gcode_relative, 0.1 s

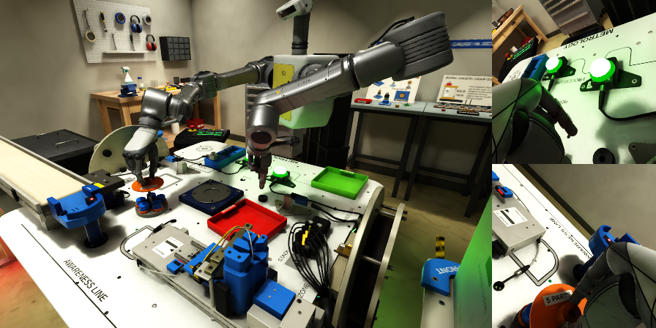R 670 317 108, 0 -1 -100, 59 81 0, 11, tips 15 31 134, 16 69 135, 7 48 68, -11 47 60. L 329 365 80, 1 0 -100, 19 98 0, 25, tips 14 -22 134, 16 -80 136, 7 -47 80, -11 -43 71. Base. Camera 563 1048 450, -24 -88 -40, -97 26 0

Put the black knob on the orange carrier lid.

T1 G91 G1 X0.0 Y0.0 Z0.0 A0.0 B0.0 C0.0 S0.0
T2 G91 G1 X-1.6 Y-0.1 Z-5.4 A-0.1 B-0.1 C-0.3 S24.9
